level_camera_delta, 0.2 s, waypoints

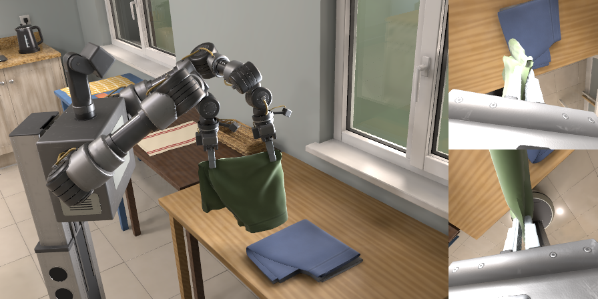R -97 737 1452, 0 100 0, 7 0 -100, 8. L 105 735 1468, 17 97 -16, 7 -17 -98, 9. Base. Camera 1836, -3 43 90, 100 8 0

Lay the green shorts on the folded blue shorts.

R499500503500500500498 L500499503500500500496 B509500500
